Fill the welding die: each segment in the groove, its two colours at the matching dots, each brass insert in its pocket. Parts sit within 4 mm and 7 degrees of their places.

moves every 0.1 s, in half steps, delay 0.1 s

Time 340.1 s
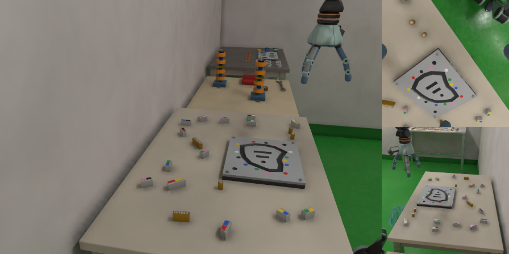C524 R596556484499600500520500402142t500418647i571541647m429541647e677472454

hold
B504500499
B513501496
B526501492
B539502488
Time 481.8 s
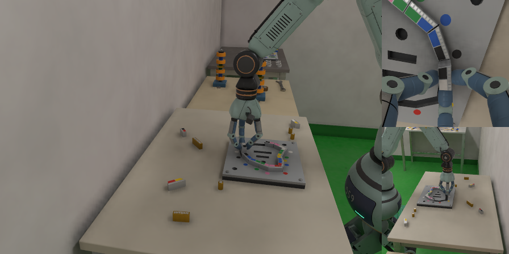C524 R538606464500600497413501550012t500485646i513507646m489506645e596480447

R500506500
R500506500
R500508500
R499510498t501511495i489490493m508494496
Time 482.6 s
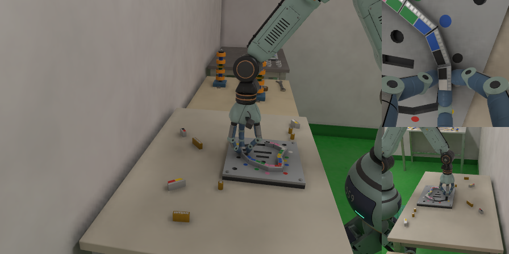C524 R538609463500600497413501550012t500484646i513507646m489506646e594481448

R500508500
R500506500
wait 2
R500502500
Rt501508496i492492495m506496497
R500500500t500503499i497497499m502499499
Rt500499500i501501500m499501500
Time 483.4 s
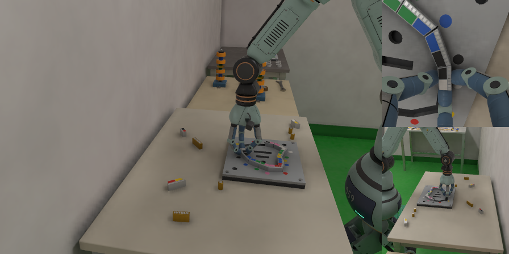C524 R538610463500600497413501550013t500484646i513507646m489506646e594481448

Rt500497500i503502500m497502500
Rt500495500i504502500m496502500
Rt500493500i506504500m492505500
Rt500492500i506504500
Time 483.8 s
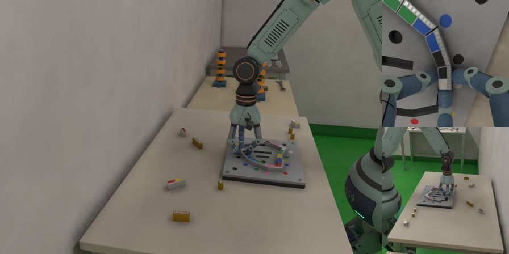C524 R538610463500600497413501550020t500480646i516509646m486508646e594481448

Rt500493501i506504501
Rt500497501i502502501m498501501
R500498500t500499500
R500492500t500504498i495497498m505497498
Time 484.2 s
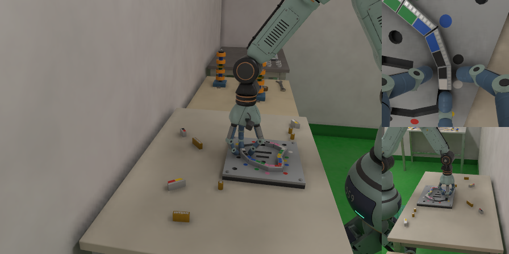C524 R538610463500600497413501550033t500474647i521512646m480512646e594481448

R500480500502502499500t500509497i489493495m511494495
R504470502502506499500i490494496
R512466512500518500500t500498501i502501501m498501501
R524468523500532500500t500496503i507504504m492504504
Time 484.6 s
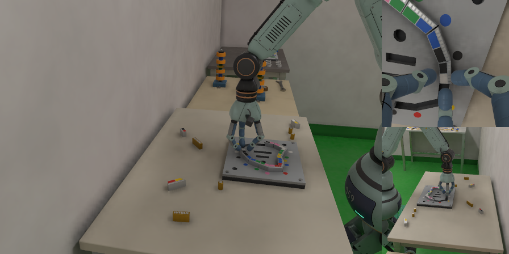C524 R539605464500600498415501553014t500481644i512507643m489507643e598479447

R538478538500554500500t500496502
R553488552500574500500
R562494563502588499500
R566498565502594499500m499501500
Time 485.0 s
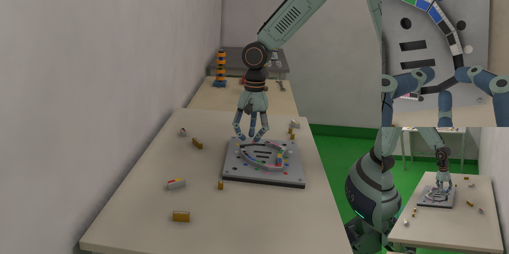C524 R548600473498600498447501585029t500477646i519511647m481511647e606475448

R566500565502594499500
R569500566501596497500
R568500564501596497500
R567500567502598496500
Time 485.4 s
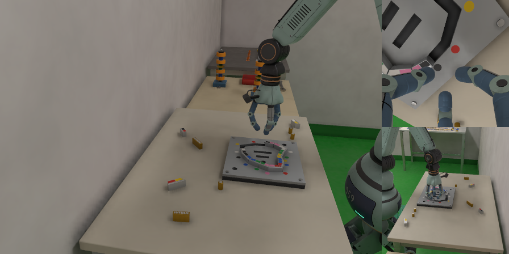C524 R561600486498600499506502600030t500477646i519511647m480511647e610474450

R567500567502598496500
R567500567503596498500
R566502565502594499500
R567504567501596497500
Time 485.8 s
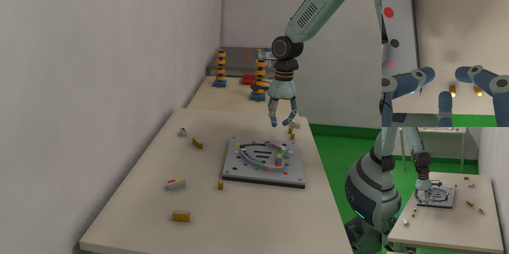C524 R577600502499600500577501564030t500477646i519511647m480511647e613473454

R567508567501596497500
R564512566501594497500
R559514562501588497500
R554516556501578497500
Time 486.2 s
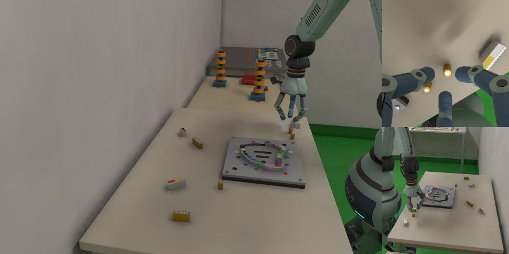C524 R590602515499600500600501507030t500477646i519511647m480512647e613474460

R541514540502558499500
R526510526502538499500
R513504513502518499500
hold
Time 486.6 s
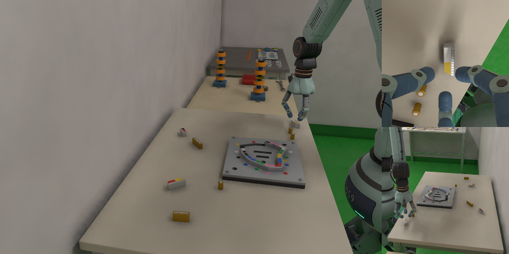C524 R599605524500600500592500461030t500477646i519511647m480512647e614476468

R500502500
hold
hold
hold
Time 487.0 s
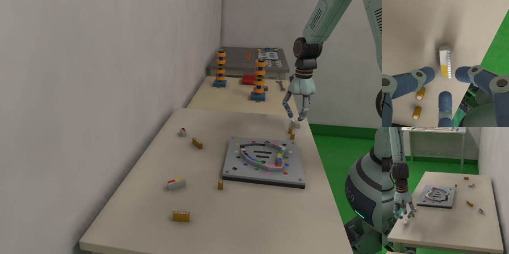C524 R600605525500600500592500460030t500477646i519511647m480512647e614477468

R500506500500496500500
R500516500500494500500
R501526502500492500500
R501530502498492501500
R500528500
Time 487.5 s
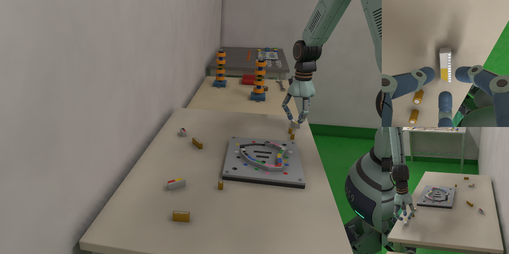C524 R600609525500600500594500465030t500477646i519511647m480512647e612478472

R500518500t500504500i495497500m504497500
R502510499
Rt500504500i495497499m505497500
R500500500t500504500i495498499m505498500
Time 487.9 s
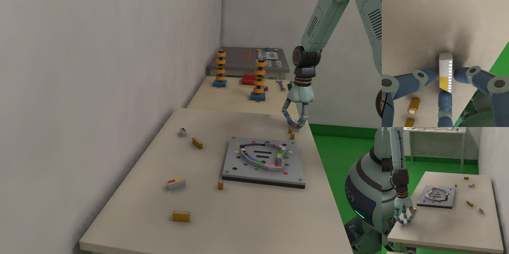C524 R600612525500600500594500466022t500480646i516509647m483509647e612479474

Rt500504500m504498500
Rt500504500
Rt500502499i496497498m504498498
Rt500505497i492495495m508496495
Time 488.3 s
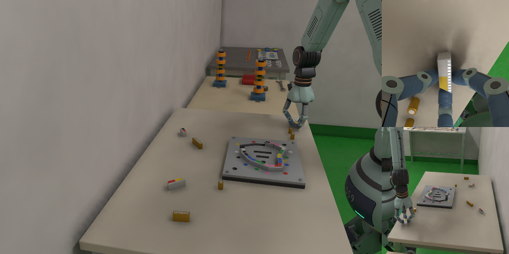C524 R600612525500600500594500466017t500483647i514509647m486508647e612479474

Rt500506496i490493494m510494494
R500494500m509495495
R499488498t500506497i490494495
R499474498500498500500t500507497
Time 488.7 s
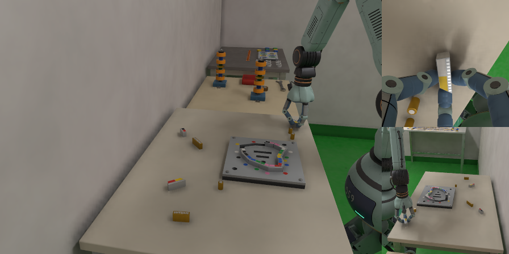C524 R600612525500600500594500466014t500484646i513507646m488506645e612479473

R496462498500496500500
R486456490500484500500i489494494
R475458478502466499500t500508496i488493493m510495495
R457470465502444499500t500509496i487492493
